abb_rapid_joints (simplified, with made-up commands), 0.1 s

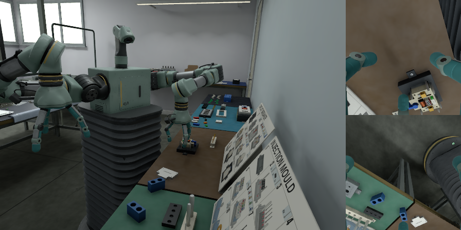R joints 154 86 -126 115 -136 149 30, 314 -478 240, 0 0 -100, -49 87 0, 142, tips 0 -82 147, 71 41 147, -71 41 147. L joints 102 18 -102 116 -112 95 -86, 394 31 101, 0 3 -100, -90 -44 -1, 84, tips 0 50 147, 43 -25 147, -43 -25 146. Torso joints 320. Base. Camera 958 -755 485, -59 76 -26, 78 62 4
T_ROB_R: MoveAbsJ [154.2,85.9,-126.4,114.7,-135.5,149.3,30.1], v10, fine, tool0;
T_ROB_R: g_MoveTo 142.1;
T_ROB_R: Set_thumb [0.0,-81.8,146.7];
T_ROB_R: Set_index [70.7,40.8,146.7];
T_ROB_R: Set_middle [-70.7,40.8,146.7];
T_ROB_L: MoveAbsJ [102.2,18.0,-101.7,116.4,-111.9,94.9,-85.7], v10, fine, tool0;
T_ROB_L: g_MoveTo 83.7;
T_ROB_L: Set_thumb [0.0,49.9,146.8];
T_ROB_L: Set_index [43.3,-24.7,146.6];
T_ROB_L: Set_middle [-43.2,-24.8,146.5];
Set_torso [319.7];
Set_base [0.0,0.0,0.0];

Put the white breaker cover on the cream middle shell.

T_ROB_R: MoveAbsJ [154.3,85.9,-126.3,114.8,-135.5,149.4,30.2], v10, fine, tool0;
T_ROB_L: MoveAbsJ [98.0,5.7,-99.6,100.6,-113.6,96.5,-67.4], v800, fine, tool0;
T_ROB_L: g_MoveTo 85.2;
T_ROB_L: Set_thumb [0.0,50.4,146.8];
T_ROB_L: Set_index [44.2,-25.1,146.5];
T_ROB_L: Set_middle [-44.1,-25.2,146.4];
Set_base [-0.1,0.1,0.0];
